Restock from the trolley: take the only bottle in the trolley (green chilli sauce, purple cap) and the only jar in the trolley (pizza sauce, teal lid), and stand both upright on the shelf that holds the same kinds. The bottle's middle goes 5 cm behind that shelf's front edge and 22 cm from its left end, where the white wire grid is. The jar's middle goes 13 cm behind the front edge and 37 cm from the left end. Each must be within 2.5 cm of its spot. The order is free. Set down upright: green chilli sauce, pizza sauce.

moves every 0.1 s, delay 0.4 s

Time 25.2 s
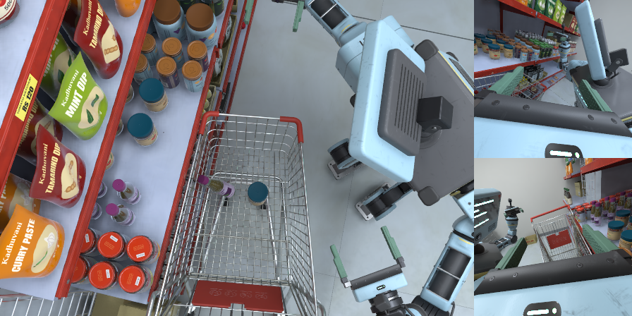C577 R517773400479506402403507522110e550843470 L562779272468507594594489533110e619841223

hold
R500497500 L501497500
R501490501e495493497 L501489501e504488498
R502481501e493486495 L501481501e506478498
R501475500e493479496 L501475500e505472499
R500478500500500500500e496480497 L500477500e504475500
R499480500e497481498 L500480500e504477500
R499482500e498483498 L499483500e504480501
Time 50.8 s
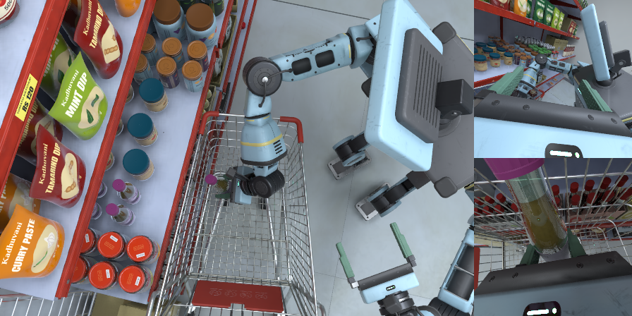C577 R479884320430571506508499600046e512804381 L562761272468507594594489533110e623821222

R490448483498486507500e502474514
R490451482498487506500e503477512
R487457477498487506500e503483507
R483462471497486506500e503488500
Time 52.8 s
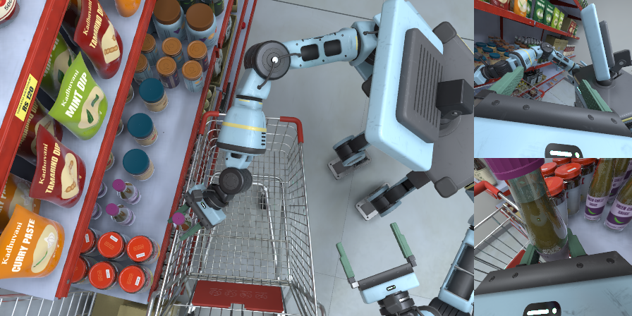C577 R452829282427543448442501582046e514784381 L562761272468507594594489533110e623821222

R471506506
R477508505500499501500
R485510503
R492509502
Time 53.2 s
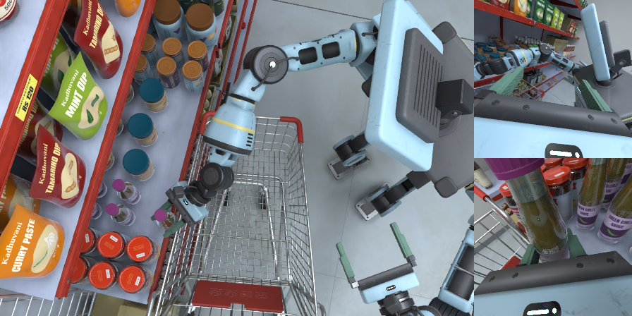C577 R440831284427543446441501581046e513788380 L562761272468507594594489533110e623821222

R497506500
R499503500
hold
R500505500500500500515
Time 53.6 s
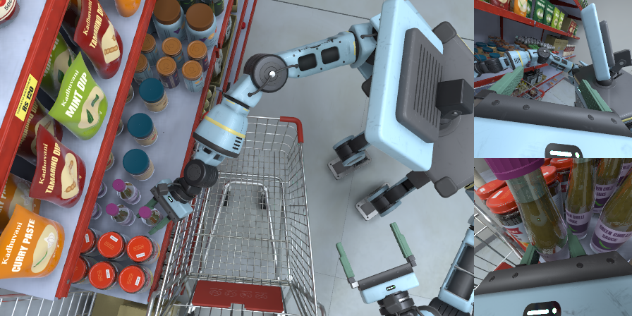C577 R431835286427542445440500580046e514792377 L562761272468507594594489533110e623821222

hold
hold
hold
hold
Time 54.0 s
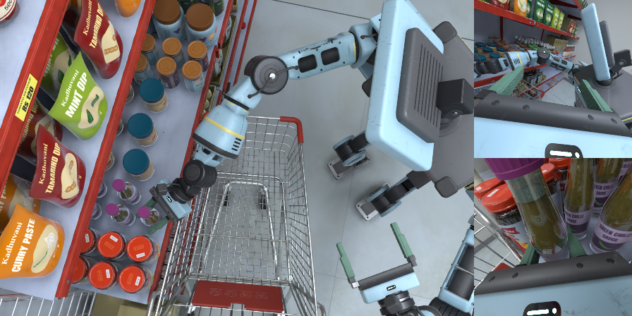C577 R430836286427541445440500580047e514794376 L562761272468507594594489533110e623821222

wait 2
R504499503
R509497507
R515494512
R522492514e494486527
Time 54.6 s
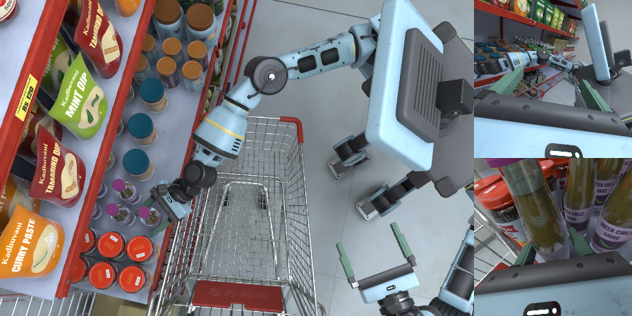C577 R430837286427541445440500580061e514794376 L562761272468507594594489533110e623821222

R529489514e496485529
R535487511500500500511e498484526
R539486508
R541485506500500499532
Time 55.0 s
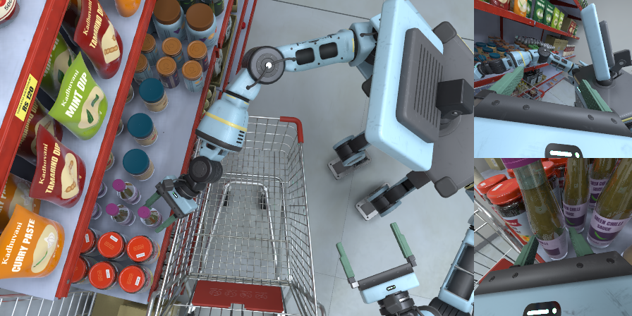C577 R435835290427541446440500580061e512792382 L562761272468507594594489533110e623821222

R541486504e502486515
R538486503500500500524e503485509
R529490503
R519493502
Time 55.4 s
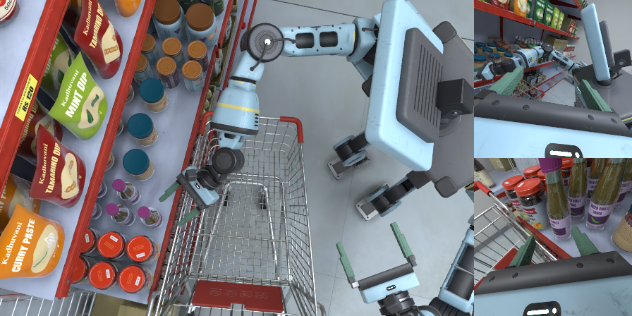C577 R451829294427541445440500580079e511786394 L562761272468507594594489533110e623820222

R509498501
hold
hold
hold
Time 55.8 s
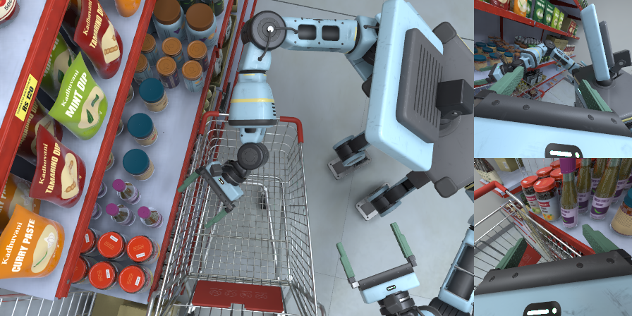C577 R465824295427541445440500580110e512781399 L562761272468507594594489533110e623821222

hold
hold
hold
hold
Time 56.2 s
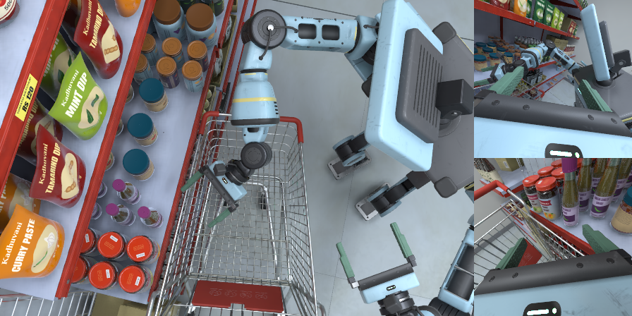C577 R467824295427541445440500580110e512780399 L562761272468507594594489533110e623821222

hold
hold
hold
hold
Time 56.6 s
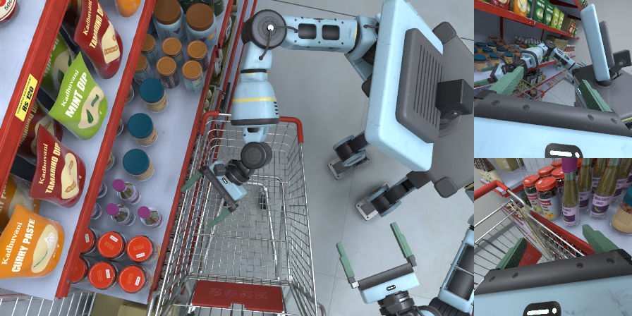C577 R467824295427541445440500580110e512780399 L562761272468507594594489533110e623821222

done
